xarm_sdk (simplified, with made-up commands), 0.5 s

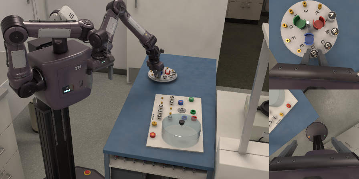R 305 37 1217, 0 0 -100, 0 -100 0, 110. L 102 683 928, 0 30 -95, 100 -1 0, 23. Base. Camera 1333 -785 1952, -60 61 -51, 71 71 1
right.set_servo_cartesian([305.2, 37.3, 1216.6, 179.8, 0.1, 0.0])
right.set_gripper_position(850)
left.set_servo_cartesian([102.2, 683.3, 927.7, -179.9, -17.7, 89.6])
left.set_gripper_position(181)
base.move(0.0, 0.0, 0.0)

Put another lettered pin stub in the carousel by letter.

right.set_servo_cartesian([305.3, 37.3, 1216.5, 179.9, 0.2, 0.0])
left.set_servo_cartesian([102.1, 683.4, 925.2, -179.8, -17.7, 89.6])
left.set_gripper_position(266)
base.move(-0.1, 0.0, 0.0)
